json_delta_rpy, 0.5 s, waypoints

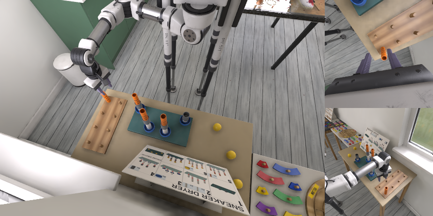R 499 -409 179, 0 0 -100, 94 -34 0, 46. Base. Camera 853 -4 815, -41 -13 -90, -19 98 -6

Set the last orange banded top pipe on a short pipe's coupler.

{"arm": {"position": {"x": -9.8, "y": -54.9, "z": -32.0}, "rotation": {"roll": -0.3, "pitch": -0.2, "yaw": 0.0}}, "base": {"forward": -0.2, "left": 0.3, "turn_left": 0.0}}
